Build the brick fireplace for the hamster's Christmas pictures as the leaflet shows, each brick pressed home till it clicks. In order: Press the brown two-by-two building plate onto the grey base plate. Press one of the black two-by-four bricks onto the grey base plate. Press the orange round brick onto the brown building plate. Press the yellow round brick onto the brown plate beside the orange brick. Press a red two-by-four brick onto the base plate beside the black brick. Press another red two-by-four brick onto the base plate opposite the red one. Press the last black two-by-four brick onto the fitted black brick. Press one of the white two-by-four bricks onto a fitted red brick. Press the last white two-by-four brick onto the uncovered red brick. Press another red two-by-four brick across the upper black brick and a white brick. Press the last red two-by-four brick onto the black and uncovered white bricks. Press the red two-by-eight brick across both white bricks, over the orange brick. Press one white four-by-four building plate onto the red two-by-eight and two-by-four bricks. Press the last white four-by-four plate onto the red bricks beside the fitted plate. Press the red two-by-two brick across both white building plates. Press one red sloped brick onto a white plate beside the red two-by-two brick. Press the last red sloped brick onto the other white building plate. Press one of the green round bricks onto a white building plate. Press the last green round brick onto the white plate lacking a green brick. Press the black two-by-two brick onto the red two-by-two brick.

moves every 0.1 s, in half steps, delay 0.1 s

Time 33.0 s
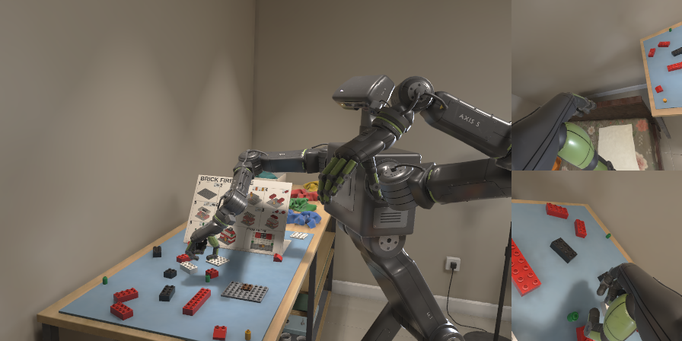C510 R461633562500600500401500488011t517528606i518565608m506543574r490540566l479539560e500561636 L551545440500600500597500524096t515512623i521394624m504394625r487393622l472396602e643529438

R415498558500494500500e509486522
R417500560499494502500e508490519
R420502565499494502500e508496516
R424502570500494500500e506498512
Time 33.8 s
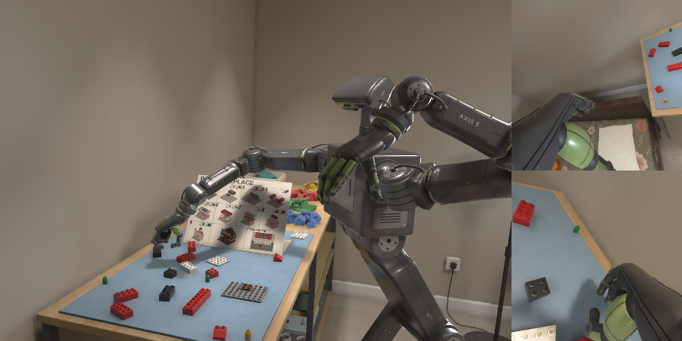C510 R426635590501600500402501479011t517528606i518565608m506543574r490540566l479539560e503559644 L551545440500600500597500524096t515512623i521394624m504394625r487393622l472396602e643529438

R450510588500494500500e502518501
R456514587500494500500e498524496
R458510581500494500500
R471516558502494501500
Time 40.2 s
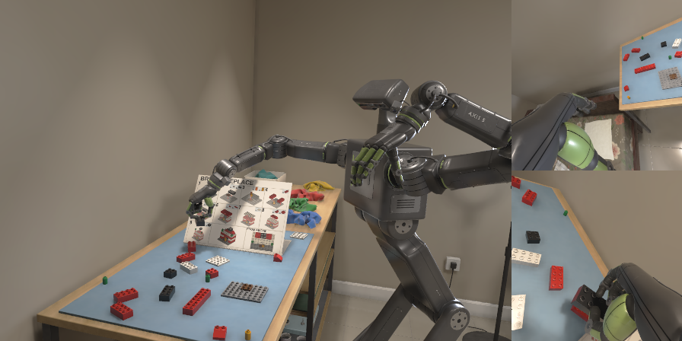C510 R451617624500600499404500472007t518531606i518563608m506544567r490541560l478540554e528550684 L576544481500600500597500524096t515512623i521394624m504394625r487393622l472396602e668529479

hold
hold
hold
hold
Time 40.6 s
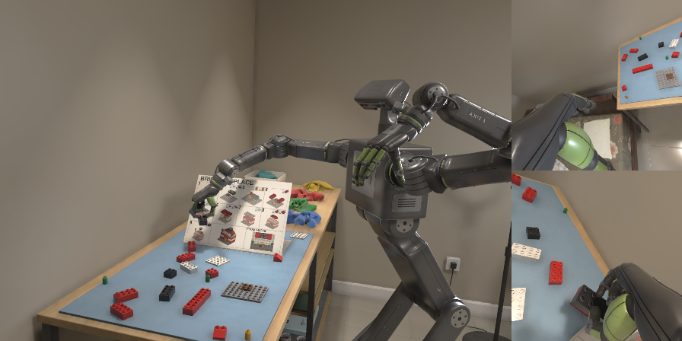C510 R453617626500600500404500472007t518531606i518563608m506544567r490541560l478540554e529550686 L578545483500600500597500524096t515512623i521394624m504394625r487393622l472396602e670529481

hold
hold
hold
hold
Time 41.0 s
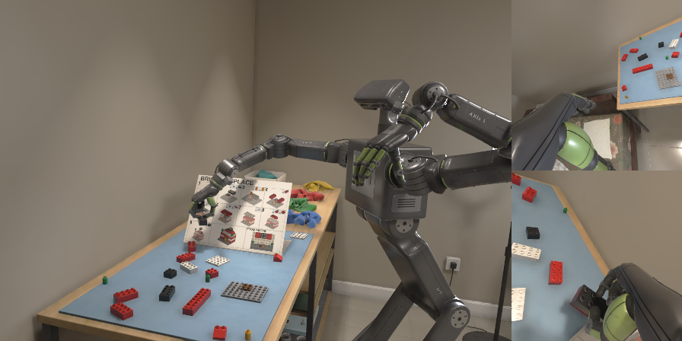C510 R453617627500600500404500472007t518531606i518563608m506544567r490541560l478540554e530550687 L578545484500600500597500524096t515512623i521394624m504394625r487393622l472396602e670529481

hold
R507488488500498500500
R516480472500492500500
R528482446500484500500
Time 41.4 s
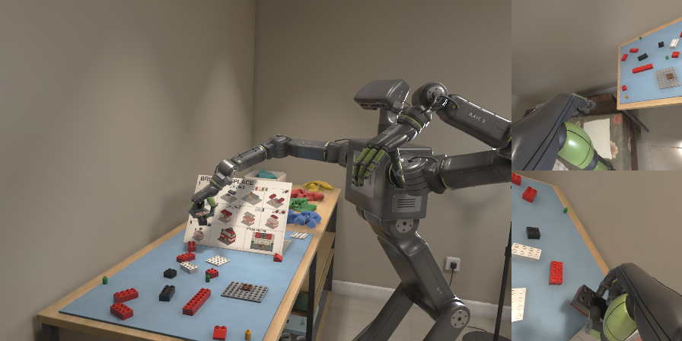C510 R453617627500600500404500472007t518531606i518563608m506544567r490541560l478540554e529550686 L578545484500600500597500524096t515512623i521394624m504394625r487393622l472396602e670529481

R539492422500476500500
R543498407500472500500e484496465
R547498402500470500500e482496458
R547498402500470500500e484494458
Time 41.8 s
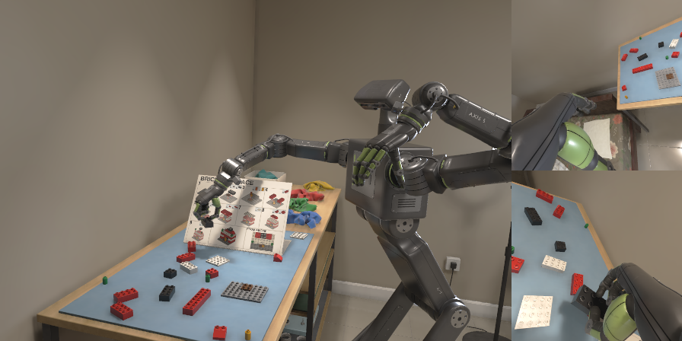C510 R461615610500600500410500456007t518531606i518563608m506544567r490541560l478540554e527549681 L578545484500600500597500524096t515512623i521394624m504394625r487393622l472396602e670529481

R547498405500472500500
R547496405500472500500
R548498404498470499500
R546502404497470500500e487502442
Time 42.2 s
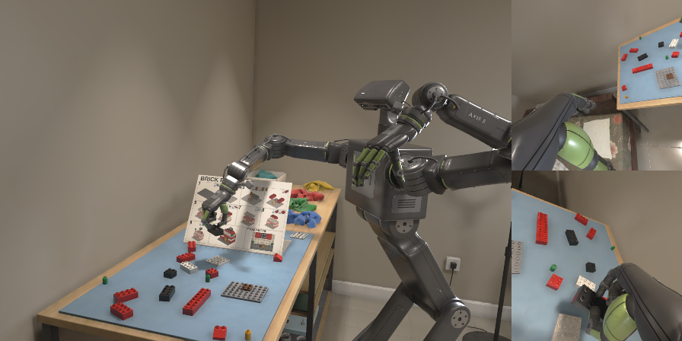C510 R471615588500600501422500438007t518531606i518562608m506544567r490541560l478540554e523548671 L578545484500600500597500524096t515512623i521394624m504394625r487393622l472396602e670530481

R544504406499472502500
R546508407500472500500
R548518408500470500500
R545526408500470500500
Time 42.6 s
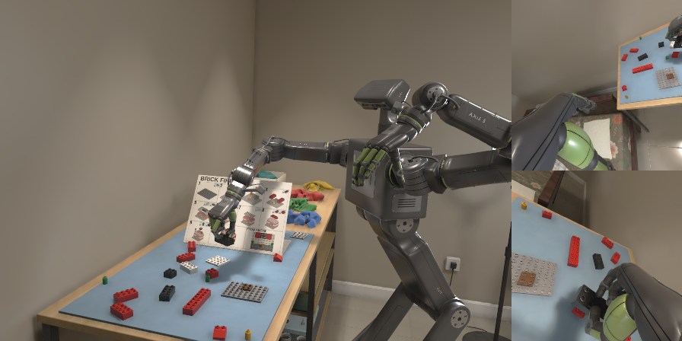C510 R480616570500600500435500424007t518531606i518562608m506544567r490541560l478540554e521550657 L578545484500600500597500524096t515512623i521394624m504394625r487393622l472396602e670529481

R545536411498470499500e501530423
R542548416498470499500
R538560424499472502500i501496498
R535566431499472502500
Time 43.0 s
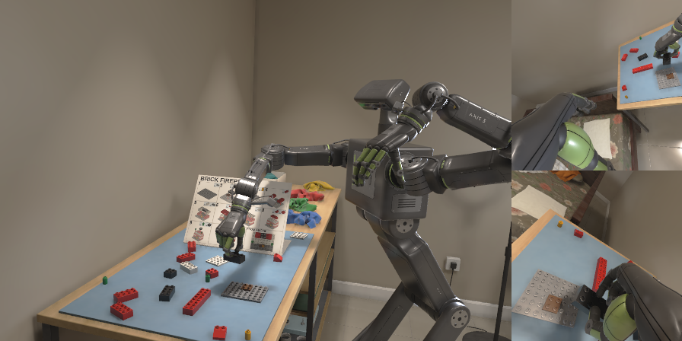C510 R490624547501600500457501410007t518531606i518562608m506544567r490541560l478540554e521557641 L578545484500600500597500524096t515512623i521394624m504394625r487393622l472396602e670529481

R529564442499474502500
R521556463500480500500t500503499i501495498m500500499r500500499l501501499
R512542481500486500500t500504499m500500498r500501498l501501498
R504522495t500503499
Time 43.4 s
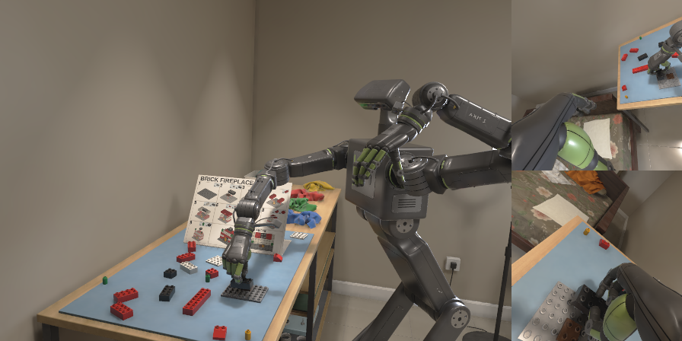C510 R496637535500600501473501404007t518531606i518562608m506544567r490541560l478540554e525569627 L578545483500600500597500524096t515512623i521394624m504394625r487393622l472396602e670529481

R502504501t500502499i500497499
Rm500500501r500500501l500500501
hold
Rm500500502r500499502
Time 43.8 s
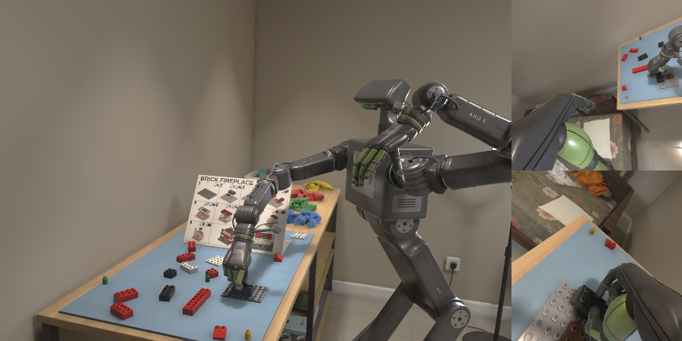C510 R497641533500600501477501403008t518530607i518562608m506544565r490542558l479541553e526572625 L578545484500600500597500524096t515512623i521394624m504394625r487393622l472396602e670529481

hold
hold
R501496506
hold
hold
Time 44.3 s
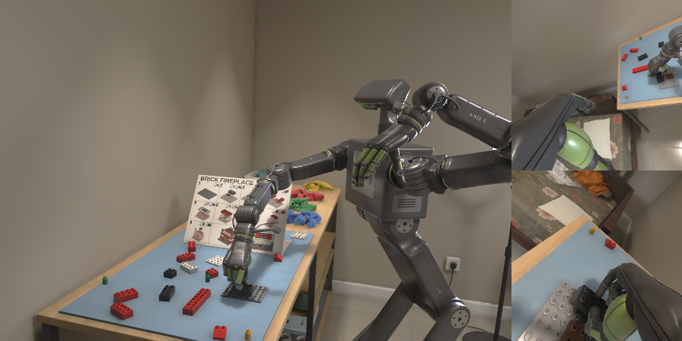C510 R497641534500600501477501403008t518530607i518562608m506544567r490541560l478541554e526572626 L578545484500600500597500524096t515512623i521394624m504394625r487393622l472396602e670529481

R502498501
hold
R502500501499500502500
R502506501
R502510501497500500500
R502508501
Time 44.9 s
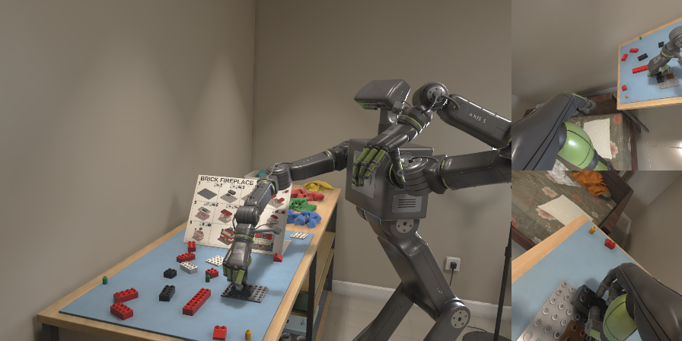C510 R497642534499600500477500403008t518530607i518562608m506544567r490541560l478541554e526572626 L578545484500600500597500524096t515512623i521394624m504394625r487393622l472396602e670529481

R500504503
Rl500499501
Rt500503498i501496498l500499500
Rm500500499r500501499l500500499
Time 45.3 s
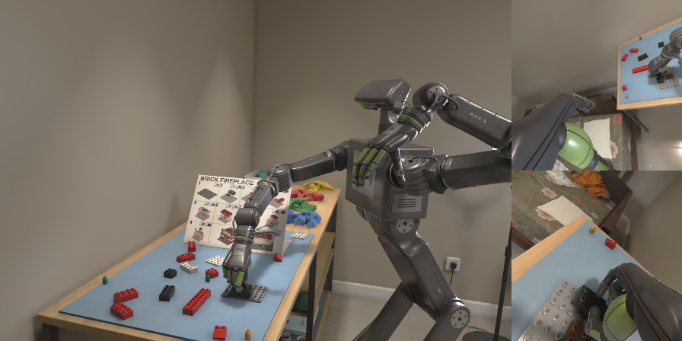C510 R497643533499600499477499403008t518530607i518562608m506544567r490541560l478540554e527573626 L578545484500600500597500524096t515512623i521394624m504394625r487393622l472396602e670529481

Rt500504498i501495498m500501498r500501498
R502500504t500507497i501493497l500501498
R502498504t500509496i501491496m500501498r500501498
Rm500500498
R502500504r499501498l501501499
R502506507t500505498i501494498m500500498
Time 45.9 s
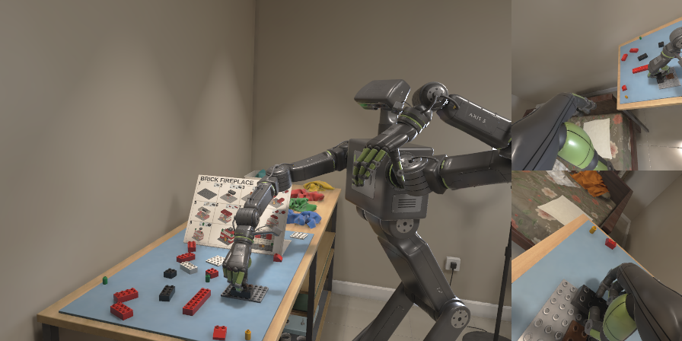C510 R497643534500600499477499403008t518531607i518562608m506545564r490543557l478541552e527573626 L578545483500600500597500524096t515512623i521394624m504394625r487393622l472396602e670529481

R502514507t500504498i501495498e502502497
R504524508t500505498i501494498
R504530511t500506497i501493497
R504538511503500500500t500507497i501492497
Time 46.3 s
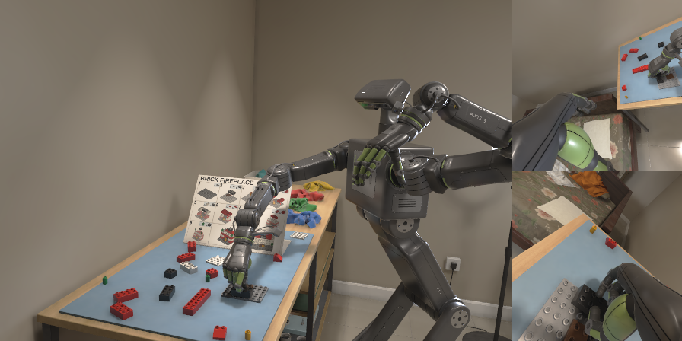C510 R497644534499600498476498403008t518531606i518563607m506545563r489543556l478542551e527573626 L578545484500600500597500524096t515512623i521394624m504394625r487393622l472396602e670529481

R504540511t501508497i502491497
R506540512t501509498i502489498
Rt501509498i502489498
hold
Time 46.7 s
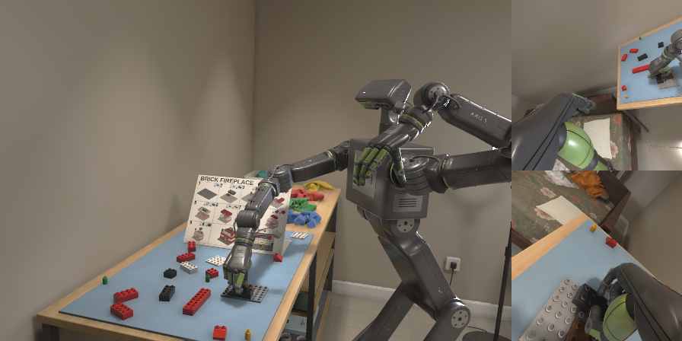C510 R497645534499600497476497403008t518532605i518564606m506545563r489543556l478542551e527574626 L579545484500600500597500524096t515512623i521394624m504394625r487393622l472396602e670529481

hold
hold
R504528508t500504499i500494499
R504514505t500499500i500499500
R503502502t500498500i500502500
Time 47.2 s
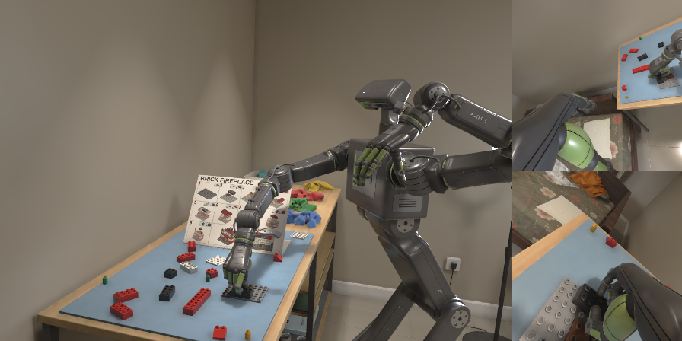C510 R497645534499600498476498403008t518532605i518564606m506545563r489543556l478542551e527574626 L579545484500600500597500524096t515512623i521394624m504394625r487393622l472396602e670529481

R502492501t500497500i500503500
R502488501
R502484501t500498501i500501501m500499502r500499501l500499501
R502470504t500498501i500500501m500499506r500500503l500500503
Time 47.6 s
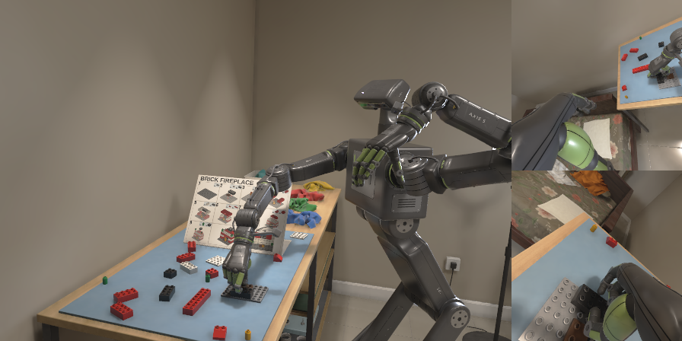C510 R497644534500600500476499403012t518529605i518566606m506545563r489543556l478542551e527573626 L578545483500600500597500524096t515512623i521394624m504394625r487393622l472396602e670529481

R500450507i499501501m500498507r500499504l501498505
R497426518m500499507l500499503e482452527
R494410531t499499501m500500506r501497504l501497504e480442540
R494398538i500500501r500498505l500499504e482438547
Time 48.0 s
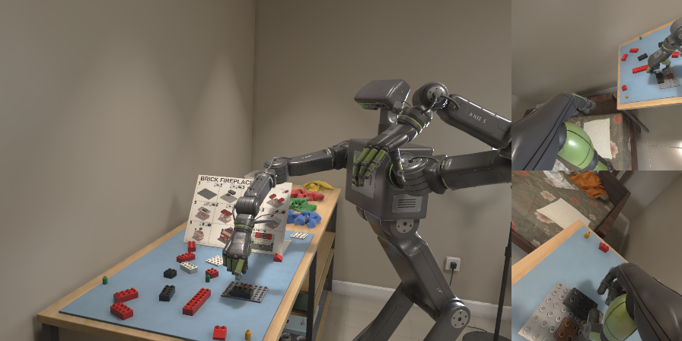C510 R496632536499600499476499403013t518527606i517567607m506543571r490542561l478540555e524567629 L578545483500600500597500524096t515512623i521394624m504394625r487393622l472396602e670529481

R492396540r500499505e486440542
R492396540t500503499i500498499r500500502e490440540
R494394541t500501500i500499500m500500501r500500501
R492394540
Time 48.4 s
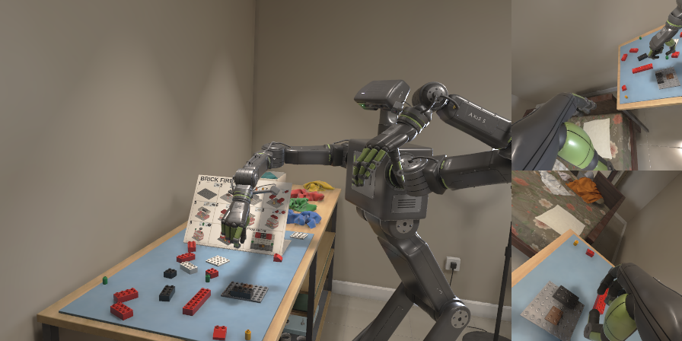C510 R494610545499600499476499403013t517527606i517567607m506543574r490540565l478539559e521553640 L578545484500600500597500524096t515512623i521394624m504394625r487393622l472396602e670530481

R491396541
R493398542
R493400545e506452532
R489406554e508456539
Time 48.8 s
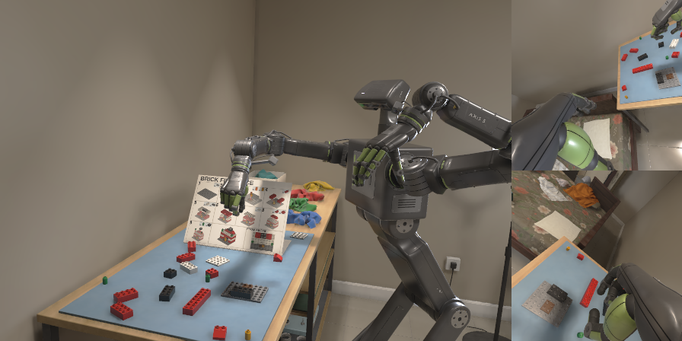C510 R492587553499600499477499403013t517527606i517567608m506543574r490540566l478539559e521543648 L578545484500600500597500524096t515512623i521394624m504394625r487393622l472396602e670529481

R485412566e509462544
R482426579e510472553
R481438591e511482558
R480456598e513494565
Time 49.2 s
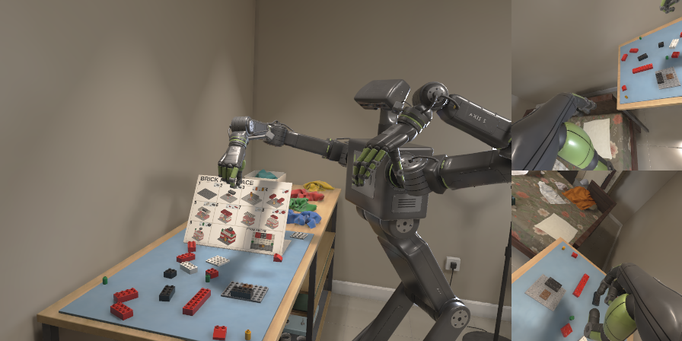C510 R488570568499600499476499403013t517527606i517567608m506543574r490540566l478539559e523535659 L578545484500600500597500524096t515512623i521394624m504394625r487393622l472396602e670529481

R477470603e516500568
R477484606e517506566
R476494607e519512565
R476498607e523516565
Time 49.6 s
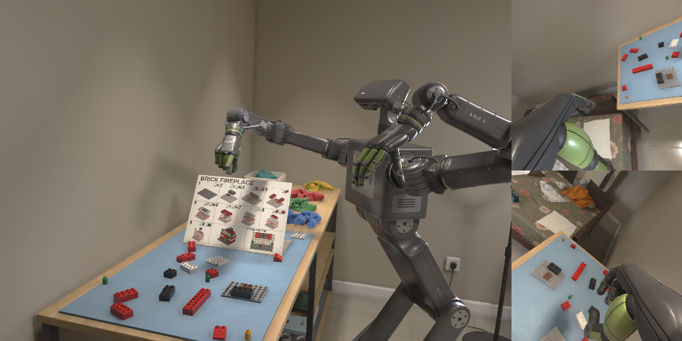C510 R484565587499600499476499403013t517527606i517567608m506543574r490540566l478539559e526535674 L578545484500600500597500524096t515512623i521394624m504394625r487393622l472396602e670530481

R476498607e523514558
R477498609e524512554
R476498610e525512549
R476498610500506500500e525512547
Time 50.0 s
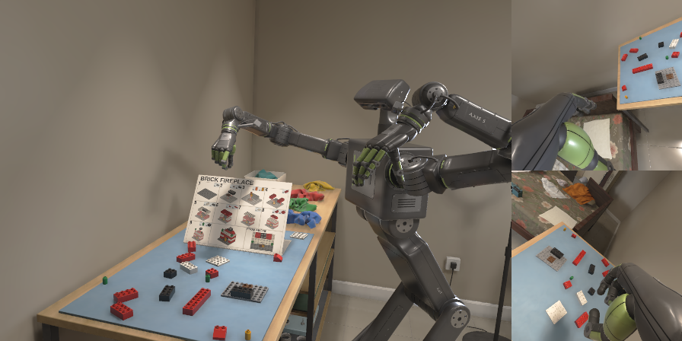C510 R477565613499600499476499403013t517527606i517567608m506543574r490540566l478539559e531538687 L578545484500600500597500524096t515512623i521394624m504394625r487393622l472396602e670529481

R476500607501512498500e527510543
R476500607501522498500e528506542
R477498606500528500500e533504543
R477498609500532500500e532502540
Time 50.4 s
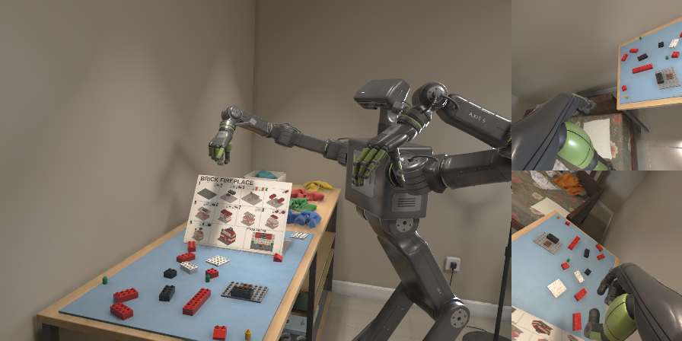C510 R472565637500600499465499406013t517527606i517567608m506543574r490540566l478539559e537540697 L578545484500600500597500524096t515512623i521394624m504394625r487393622l472396602e670529481

R476498607500532500500
R475498605500532500500
R477500606500532500500
R477508606502532501500
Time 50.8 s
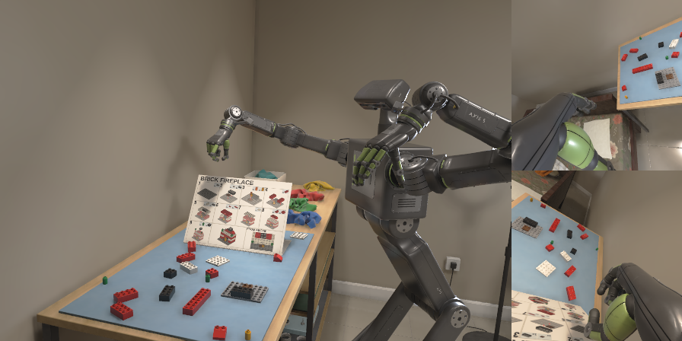C510 R466565660500600499443499418013t517527606i517567608m506543574r490540566l478539559e544541704 L578545484500600500597500524096t515512623i521394624m504394625r487393622l472396602e670529481

R477518603502532501500
R477532596500532500500e515506517
R480546593500534500500e518510519
R481562581502532501500e517518518
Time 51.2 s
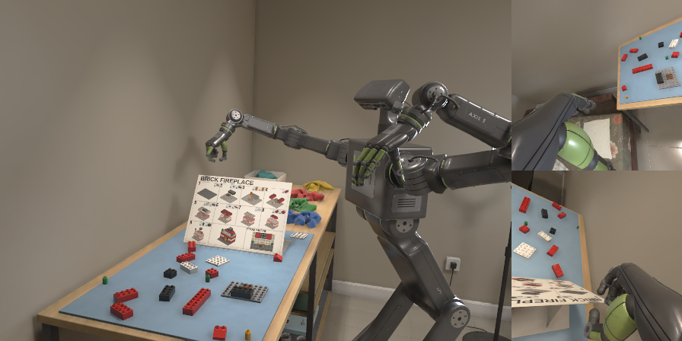C510 R461570682500600499425499434013t517527606i517567608m506543574r490540566l478539559e548543709 L578545484500600500597500524096t515512623i521394624m504394625r487393622l472396602e670529481

R484576573502532501500
R488586559500532500500
R489594547500532500500
R491598538502532501500
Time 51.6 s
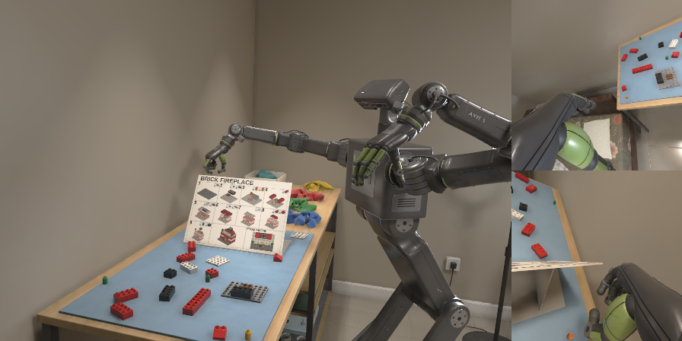C510 R457588697500600499411499454013t517527606i517567608m506543574r490540566l478539559e552548712 L578545484500600500597500524096t515512623i521394624m504394625r487393622l472396602e670529481

R492600537502532501500
R492600537500532500500
R492600537500534500500
R490600536502534501500e493520492
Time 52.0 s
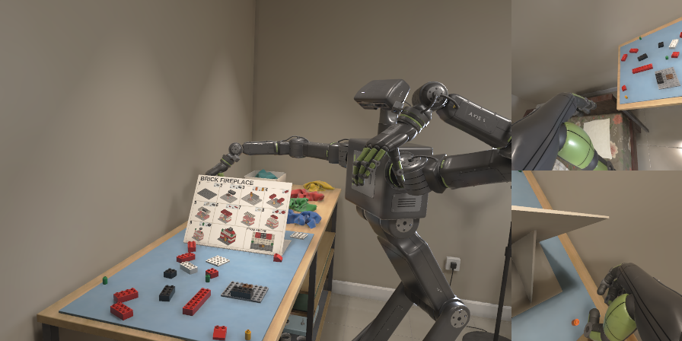C510 R455610706500600499403500477013t517527606i517567608m506543574r490540566l478539559e553554714 L578545484500600500597500524096t515512623i521394624m504394625r487393622l472396602e670529481

R492598537502532501500e483522487
R492594534502530501500e482528481
R493588532502528501500e477534477
R496570522500522500500e481530478
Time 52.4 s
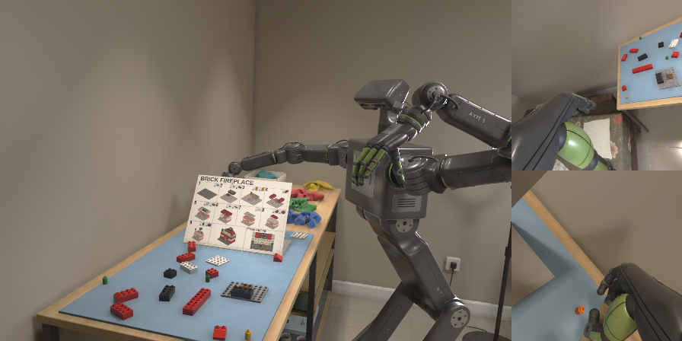C510 R453630713500600500400500498013t517527606i517567608m506543574r490540566l478539559e550560711 L578545484500600500597500524096t515512623i521394624m504394625r487393622l472396602e670529481

R497548513500514500500e486522482
R499524504
R502506501502502501500
hold
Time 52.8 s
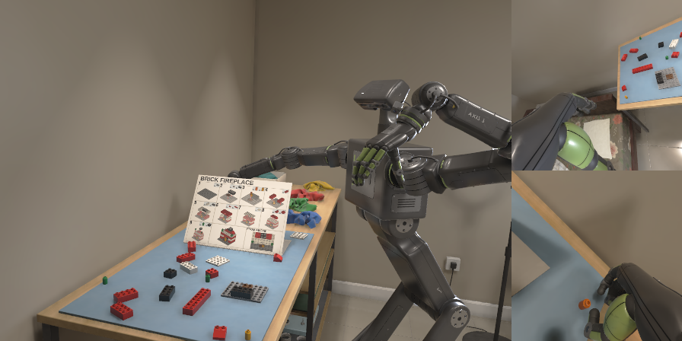C510 R452642716500600500400500509013t517527606i517567608m506543574r490540566l478539559e547565707 L578545484500600500597500524096t515512623i521394624m504394625r487393622l472396602e670530481

hold
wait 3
R500498497
hold
hold
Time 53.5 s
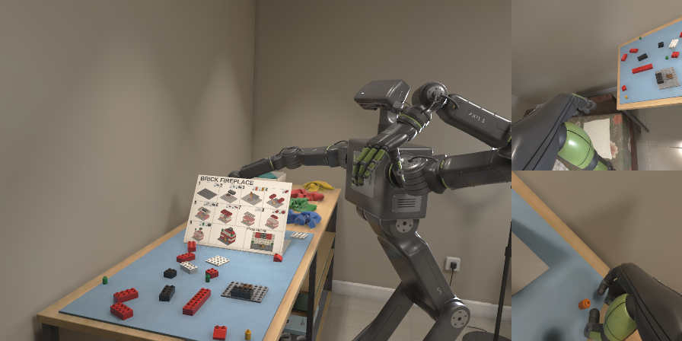C510 R452642716499600500400499510013t517527606i517567608m506543574r490540566l478539559e547565707 L578545484500600500597500524096t515512623i521394624m504394625r487393622l472396602e670530481

hold
R502512494
R502526491498500499500
R502532494
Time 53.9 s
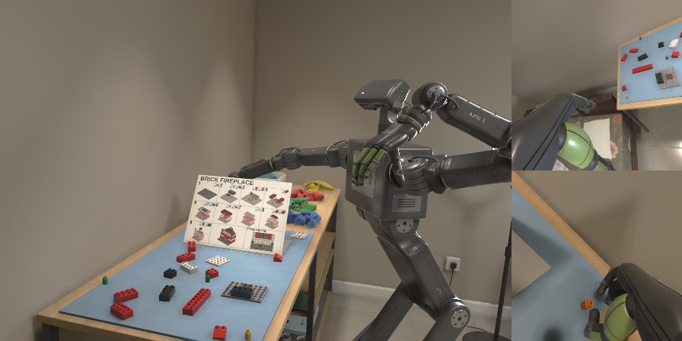C510 R453644715500600500400500510013t517527606i517567608m506543574r490540566l478539559e546565707 L578545484500600500597500524096t515512623i521394624m504394625r487393622l472396602e670530481

R501526498
R501514498
hold
hold
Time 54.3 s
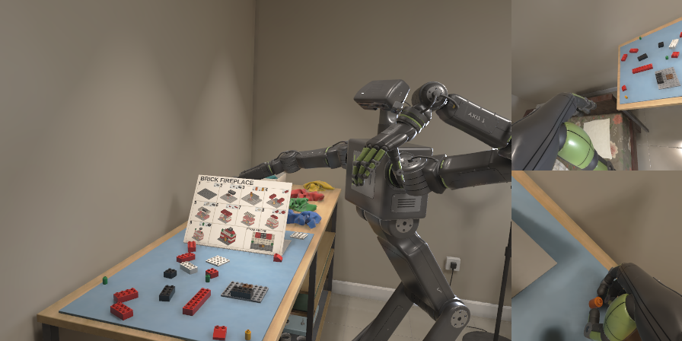C510 R452648715500600499400500510013t517527606i517567608m506543574r490540566l478539559e545569704 L578545484500600500597500524096t515512623i521394624m504394625r487393622l472396602e670530481

Rt501504500i501495500
hold
R502498501t500504500i500495500
Ri500495500
Rt500502500i501495500
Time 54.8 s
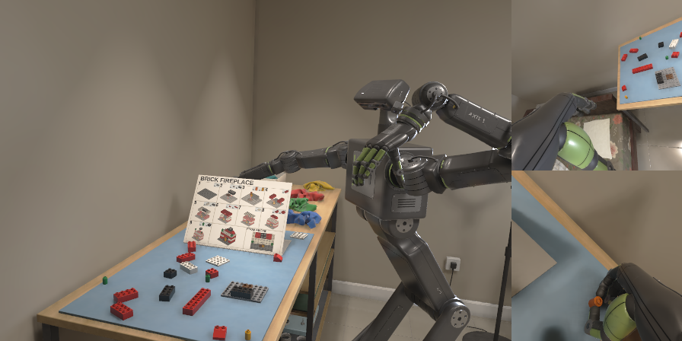C510 R453648715500600500400500510006t518531607i518562608m506543574r490540566l478539559e545569704 L578545484500600500597500524096t515512623i521394624m504394625r487393622l472396602e670530481

Rt500502500i500497500
Rt500500499i500498499l501500500
Rt500502498i500496497m500500498r500500498l501500498
Rt501505497i502494496m500500497r500500497
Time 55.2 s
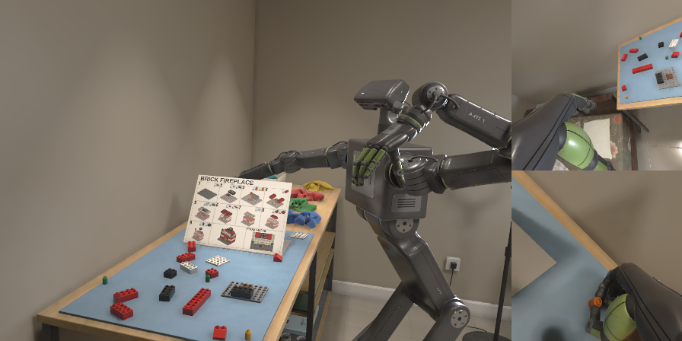C510 R453648715500600500400500510005t517532607i518560608m506543574r490540566l479539559e545569704 L578545484500600500597500524096t515512623i521394624m504394625r487393622l472396602e670530481

Ri501494497m500500497l501500497
Rt500506498i501493497m500500497r500500497
Rt500506498m500500497r500500497l501500498
Ri501492497m500500497l500500498
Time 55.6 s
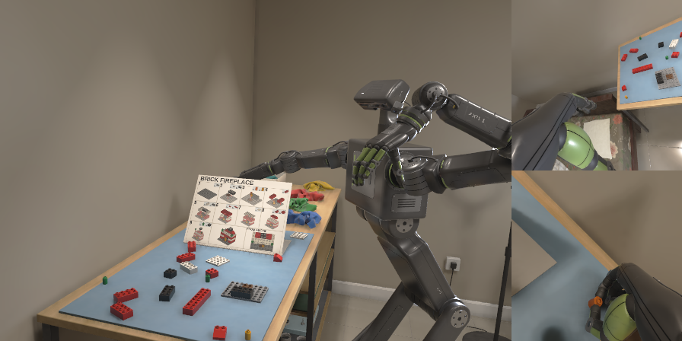C510 R453649715500600500400500510003t518533606i518559608m506543570r490540562l479539556e545569704 L578545484500600500597500524096t515512623i521394624m504394625r487393622l472396602e670530481

Rm500500497r500500497l500500498
hold
R501494498t501506497m500500497r500501497l500501498
R503478500
